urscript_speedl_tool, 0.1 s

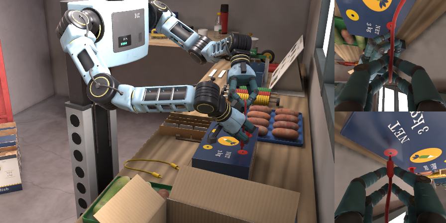R 239 465 994, 60 68 42, -56 0 83, 7, tips 19 -11 130, 19 12 131, -19 5 130, -19 -5 130. L 232 382 1021, 0 71 -71, 100 -1 -1, 0, tips 19 4 130, 19 -5 131, -19 -5 130, -19 5 130. Base. Camera 635, 0 37 93, 100 0 0

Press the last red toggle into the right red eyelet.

speedl(in_tool([0.011, -0.003, 0.016, -0.02, -0.09, 0.02]), a=5) # right
rq_move(255) # right
set_thumb([0.000, 0.000, 0.000]) # right
set_index([0.000, 0.000, 0.000]) # right
set_middle([0.000, 0.000, 0.000]) # right
set_ring([0.000, 0.000, 0.000]) # right
speedl(in_tool([0.022, 0.002, 0.015, 0.00, 0.00, 0.00]), a=5) # left
rq_move(255) # left
set_thumb([0.000, 0.000, 0.000]) # left
set_index([0.000, 0.000, 0.000]) # left
set_middle([0.000, 0.000, 0.000]) # left
set_ring([0.000, 0.000, 0.000]) # left
set_base([0.000, 0.000, 0.00])
